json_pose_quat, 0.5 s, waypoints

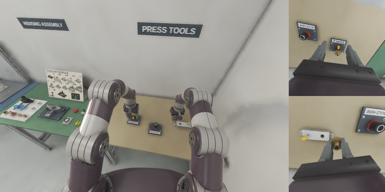R 535 -240 120, 1 0 -100, -11 99 0, 27. L 497 91 201, 1 0 -100, 17 98 0, 60. Base. Camera 26 0 868, 72 1 -70, 1 -100 0
{"right": {"position": [0.535, -0.240, 0.120], "rotation": [0.003, -0.055, 0.998, 0.001], "gripper": 0.027}, "left": {"position": [0.497, 0.091, 0.201], "rotation": [0.004, 0.087, 0.996, -0.002], "gripper": 0.060}, "base": [0.000, 0.000, 0.000]}

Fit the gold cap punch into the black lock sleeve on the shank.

{"right": {"position": [0.523, -0.161, 0.133], "rotation": [-0.001, -0.385, 0.923, 0.002], "gripper": 0.000}, "left": {"rotation": [0.005, 0.087, 0.996, -0.002]}}
